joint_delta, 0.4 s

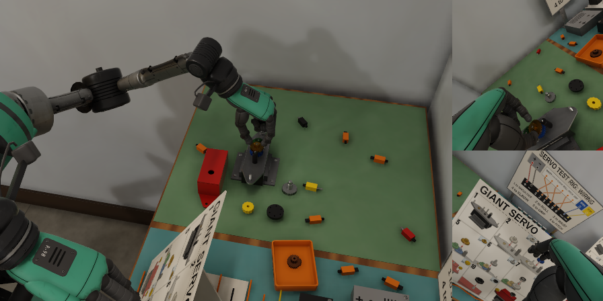R joints 121 38 -54 113 -102 115 -114, 486 -104 1053, 0 0 -100, 100 0 0, 96, tips 15 -12 123, 21 106 124, 4 106 125, -13 107 122, -28 104 102. L joints 66 59 -16 99 58 -88 17, 618 386 892, 4 0 -100, -100 -1 -4, 7, tips 15 -31 124, 15 -63 125, 6 -42 72, -10 -41 65, -22 -40 57. Torso joints 96. Base. Camera 727 -357 1645, -16 67 -72, 98 22 -1

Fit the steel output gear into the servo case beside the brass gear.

L608416431415444479487499t500500500i500500500m500499502r500500500l501501503 B500500500
